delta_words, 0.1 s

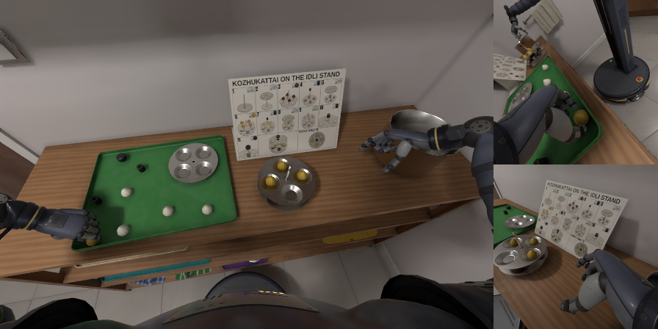R 393 489 366, -45 87 -21, -43 0 90, 52, tips 15 1 125, 15 92 126, 6 44 74, -10 40 66, -21 39 60. L -471 613 158, 1 100 0, -100 1 0, 21, tips 15 -21 125, 15 -70 126, 6 -44 74, -10 -40 66, -22 -39 59. Base. Head -3 55. Camera 642, 0 82 57, 100 0 0

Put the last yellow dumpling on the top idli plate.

R right 0 open 1t500500500m500500500r500500500l500500500 L down 8 tipleft 1 close 7t500495500i500506500m500500500r500500500l500500500 B500500500
